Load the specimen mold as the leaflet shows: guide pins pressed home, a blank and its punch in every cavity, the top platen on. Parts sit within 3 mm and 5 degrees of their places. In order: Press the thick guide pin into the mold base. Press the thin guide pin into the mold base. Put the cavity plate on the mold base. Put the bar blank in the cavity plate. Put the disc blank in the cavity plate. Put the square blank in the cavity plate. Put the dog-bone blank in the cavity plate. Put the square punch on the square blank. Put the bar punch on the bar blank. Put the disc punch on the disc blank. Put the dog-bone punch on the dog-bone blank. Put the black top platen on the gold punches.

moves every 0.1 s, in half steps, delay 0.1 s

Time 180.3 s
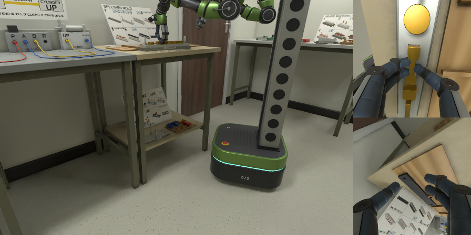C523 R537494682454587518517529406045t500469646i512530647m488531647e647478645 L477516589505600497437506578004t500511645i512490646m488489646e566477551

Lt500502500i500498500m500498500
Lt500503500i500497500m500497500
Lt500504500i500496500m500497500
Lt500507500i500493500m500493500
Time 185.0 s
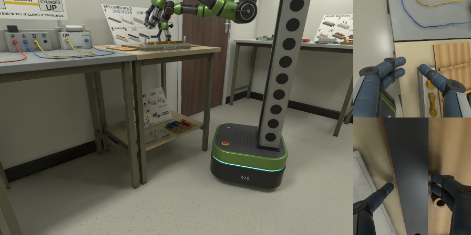C523 R474523673500600500567500425064t500459646i512540647m488541647e572465652 L463494544451587501452472583023t500521645i512480646m488480647e580480540

Rt500505500i500495500m500495500
Rt500505500i500495500m500495500
Rt500505500i500495500m500495500
Rt500505500i500495500m500495500
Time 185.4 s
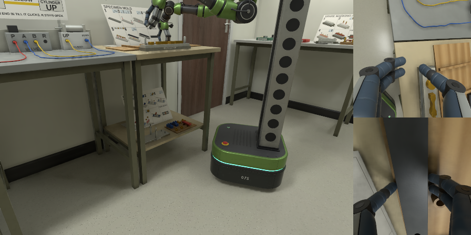C523 R474523673500600500567500425055t500464646i512536647m488537647e572465652 L463494544451587501452472583023t500521645i512480646m488480647e580480540

Rt500500499i500499500m500495500
Rt500499500m500495500
Rt500513497i500491498m500491498
Rt500526493i500481496m500482496
Rt500535487i500473493m500474493
hold
R502494500502500502500i500473493m500473493
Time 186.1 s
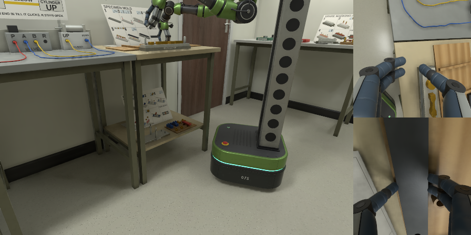C523 R474523673500600499567499425050t500468645i512534646m488534646e572465652 L463494544451587501452472583023t500521645i512480646m488480647e580480540

R502490500i500472493
R502482500
R502472500
R500464500
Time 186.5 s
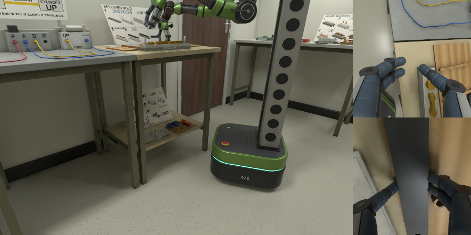C523 R474523673500600500567500425049t500468644i512534646m488534646e573465652 L463494544451587501452472583023t500521645i512480646m488480647e580480540

R502464500
R502470500
hold
hold
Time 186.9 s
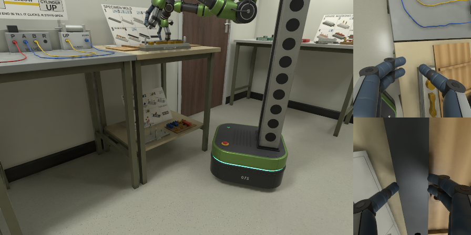C523 R474518673500600501567501425049t500468644i512534646m488534646e573465652 L463494544451587501452472583023t500521645i512480646m488480647e580480540

hold
hold
hold
hold
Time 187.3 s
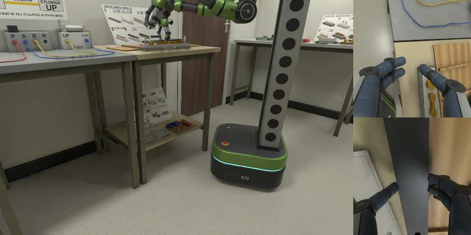C523 R474518673500600501567501425049t500468644i512534646m488534646e573465652 L463494544451587501452472583023t500521645i512480646m488480647e580480540

R502492502
hold
hold
hold
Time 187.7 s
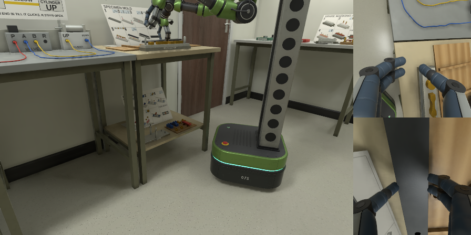C523 R474517673500600501567501425049t500468644i512534646m488534646e573465652 L463494544451587501452472583023t500521645i512480646m488480647e580480540

R503474493498516502500
R503454483499532504500
R496438456497554509500
R489434429496572511500
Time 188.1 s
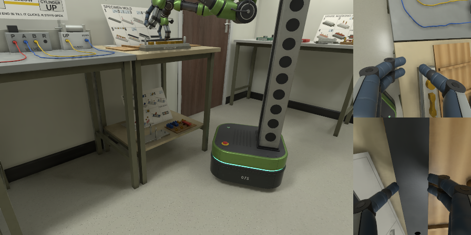C523 R474514671498600500558501419049t500468644i512534646m488534646e572464650 L463494544451587501452472583023t500521645i512480646m488480647e580480540

R478438402492586514500
R469444386490590514500
R462454379486592515500
R458462382480592516500
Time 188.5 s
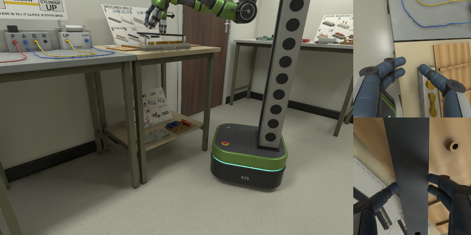C523 R471505658491600498521500402049t500468644i512534646m488534646e566460645 L463494544451587501452472583023t500521645i512480646m488480647e580480540

R456472390477592516500
R455480400473592519500
R460488412467590518500
R464494423464590517500
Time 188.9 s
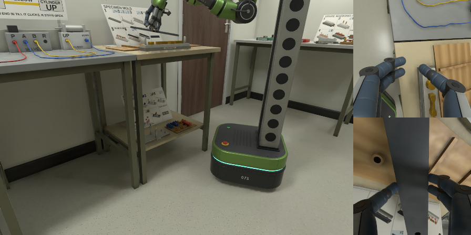C523 R463501639480598494470488405049t500468644i512534646m488534646e555449638 L463494544451587501452472583023t500521645i512480646m488480647e580480540

R472500434462588515500
R481506438462590515500
R493510440461590511500
R503514440463590509500
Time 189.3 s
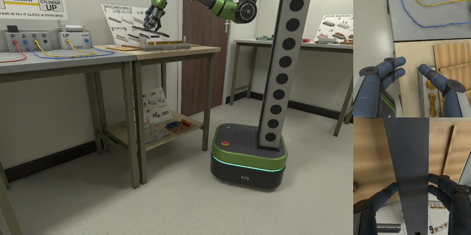C523 R457502626466593488431467436049t500468644i512534646m488534646e550442635 L463494544451587501452472583023t500521645i512480646m488480647e580480540

R512512441464590502500
R518508440467592496500
R523500437470592489500
R531494435472592483500
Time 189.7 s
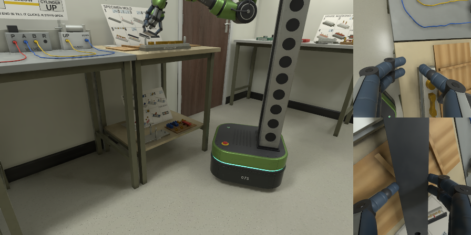C523 R457505615458590491410457493049t500468644i512534646m488534646e551443634 L463494544451587501452472583023t500521645i512480646m488480647e580480540

R539488436478590478500
R545480437482590471500
R557472433489588463500
R569466433494582454500
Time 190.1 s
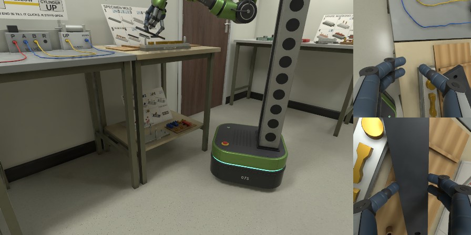C523 R462504606465594499413468539049t500468644i512534646m488534646e551443631 L463494544451587501452472583023t500521645i512480646m488480647e580480540

R584474436495570452500
R593490442493554452500
R581510463494534465500
R559520479494516479500
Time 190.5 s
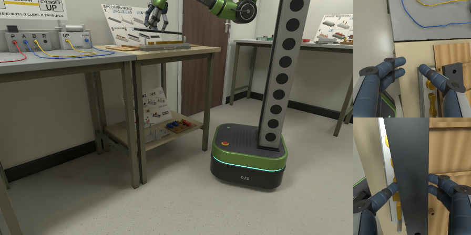C523 R475501595491599505432490573049t500468644i512534646m488534646e552442627 L463494544451587501452472583023t500521645i512480646m488480647e580480540

R535518494
hold
hold
hold
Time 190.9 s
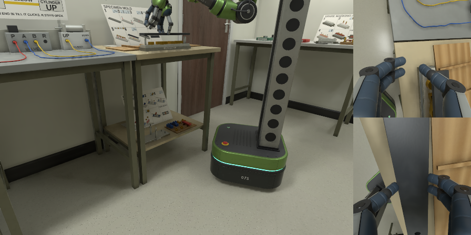C523 R482504592501600503437498578049t500468644i512534646m488534647e554446627 L463494544451587501452472583023t500521645i512480646m488480647e580480540

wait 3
R505496503
hold
Rt500531489i500472492m500473492
hold
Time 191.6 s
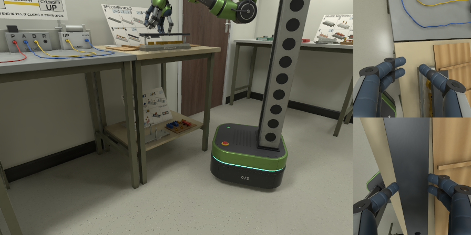C523 R482505592501600503437498578049t500468645i512534646m488534646e555446628 L463494544451587501452472583023t500521645i512480646m488480647e580480540

hold
R502496502
R500498502502498500500
R500500502
R500502502
R502506502500500502500
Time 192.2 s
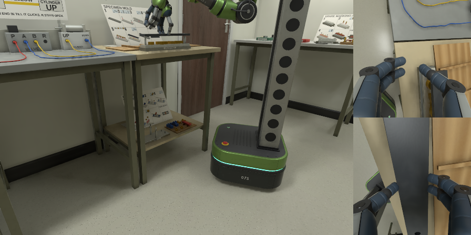C523 R482505592501600504436498577049t500468645i512534646m488534646e554445627 L463494544451587501452472583023t500521645i512480646m488480647e580480540

R504508501
R504510501
R502508500
R502506502
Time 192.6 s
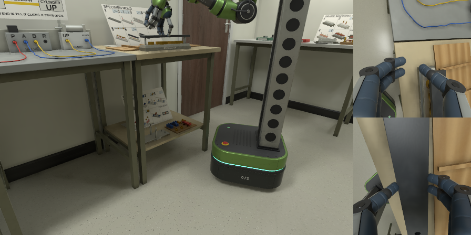C523 R482508592501600504436497577049t500468645i512534646m488534646e554446627 L463494544451587501452472583023t500521645i512480646m488480647e580480540

hold
R504496501
hold
hold
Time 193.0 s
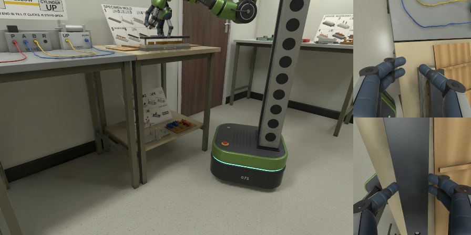C523 R482509592500600504436497577049t500468645i512534646m488534646e554445627 L463494544451587501452472583023t500521645i512480646m488480647e580480540

hold
R504506501
R504516501
R502518502
R502514500
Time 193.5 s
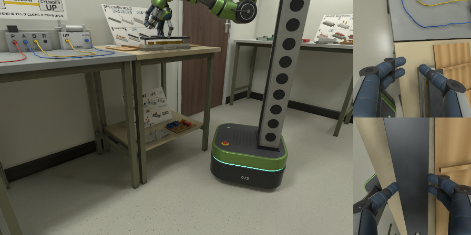C523 R482511592501600504436497577049t500468645i512534646m488534646e554445627 L463494544451587501452472583023t500521645i512480646m488480647e580480540

hold
R504500501500500500500
R504496501
hold
